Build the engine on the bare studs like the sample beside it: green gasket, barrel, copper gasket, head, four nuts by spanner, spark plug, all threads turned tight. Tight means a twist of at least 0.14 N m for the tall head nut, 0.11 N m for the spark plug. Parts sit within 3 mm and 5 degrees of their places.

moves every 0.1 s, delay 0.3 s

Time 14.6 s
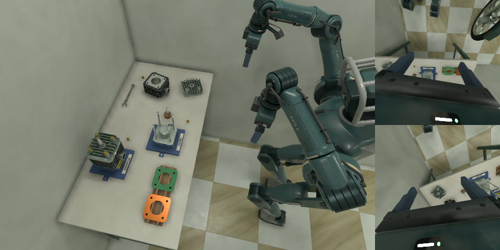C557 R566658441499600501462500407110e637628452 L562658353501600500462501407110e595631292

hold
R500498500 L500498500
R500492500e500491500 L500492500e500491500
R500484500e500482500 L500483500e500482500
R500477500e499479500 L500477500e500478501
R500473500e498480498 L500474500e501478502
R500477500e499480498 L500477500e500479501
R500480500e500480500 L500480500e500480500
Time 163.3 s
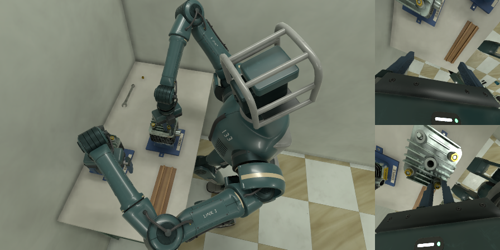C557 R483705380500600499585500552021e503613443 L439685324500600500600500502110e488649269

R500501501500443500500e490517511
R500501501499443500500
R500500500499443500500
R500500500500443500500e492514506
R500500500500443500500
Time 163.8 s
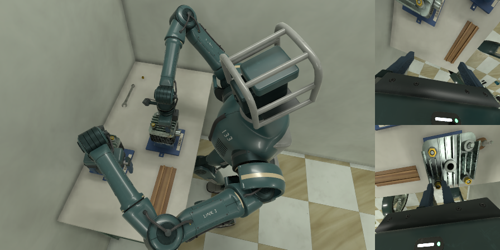C557 R483705380500600499501501600021e497622449 L439685324500600500600500502110e488649269

R500500500500444500500
R500500500500443500500e494513504
R500500500500444500500
R500500500500443500500
R500501500500443500500e495511503
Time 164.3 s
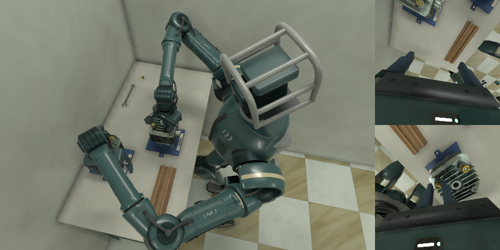C557 R483705380501600500412501547021e493631453 L439685324500600500600500502110e488649269

R500501500500444500500
R500500500500443500500
R500500501500443499500e496512503
R500500501500443499500
R500500500500443500500
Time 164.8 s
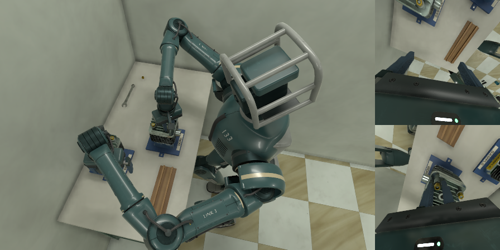C557 R483705380500600500417500444021e490638454 L439685324500600500600500502110e488649269

R500500500500443500500e497509501
R500500500500443500500
R500500500500444500500
R500500500500444499500e497509501
R500500500500443499488
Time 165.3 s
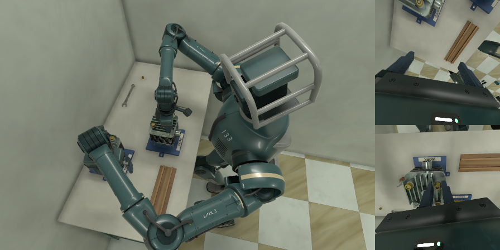C557 R483705380500600500512500401021e487644455 L439685324500600500600500502110e488649269

R500500500500458500500
R500501500500482500500
R500500499500496500500
hold
R500501499500515500496e501495500
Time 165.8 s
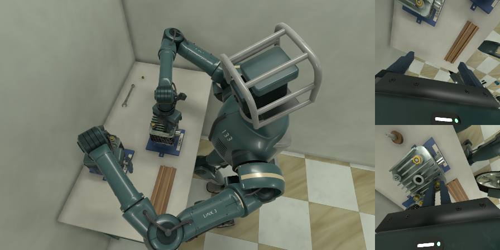C557 R483705380500600500586500448013e486650456 L439685324500600500600500502110e488649269

R500501499500539500500
R500501499500553500500
R500501499500556500500e504488501
R500501499500557501500
R500501499500557501500
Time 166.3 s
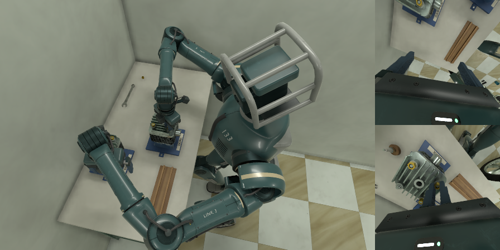C557 R483705380500600500561500421012e486648456 L439685324500600500600500502110e488649269

R500500499500557500500
R500500499500557500500e504488498
R500500499500557500500
R500500499500557500500
R500500499500557501500e505487497
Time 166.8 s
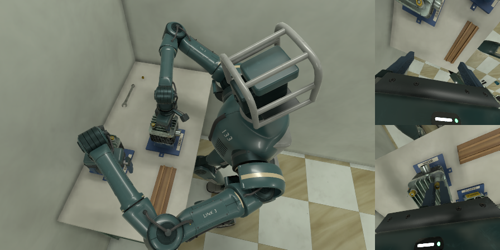C557 R483705380500600500458500409012e488643455 L439685324500600500600500502110e488649269

R500500499500557501500
R500500499500557500500e505487496
R500500498500557500500
R500500498500557500500e506486495
R500500498500556500500
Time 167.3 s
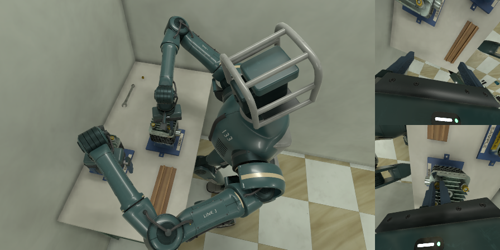C557 R483705380500600500400500495012e490636454 L439685324500600500600500502110e488649269

R500500498500557500500
R500500498500557501500e507484494
R500500498500557501500
R500500498500557500500e509482492
R500500498500557500500
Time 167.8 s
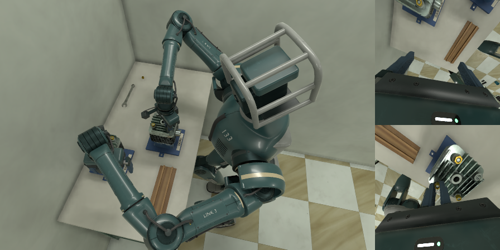C557 R483705380501600500449501586012e494629452 L439685324500600500600500502110e488649269

R500500498500557500500
R500500498500556500500e511482488
R501500498500556500500
R500500498500542500500
R500500498500519500500
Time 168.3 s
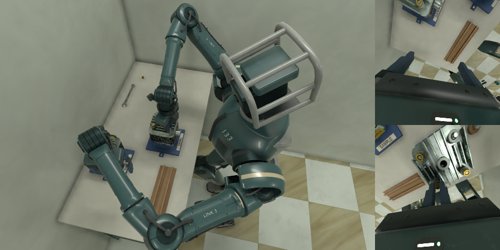C557 R483705380501600500553500585012e499620448 L439685324500600500600500502110e488649269

hold
hold
R500500500500500500500
hold
hold
hold
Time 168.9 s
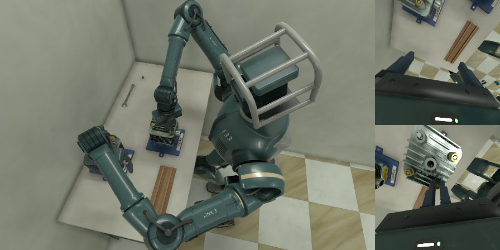C557 R483705380500600500587500549012e502614443 L439685324500600500600500502110e488649269

R500500499500500500510
R500500499500500500509
R500500500
hold
R500500500500497500500
R500500499499480500500
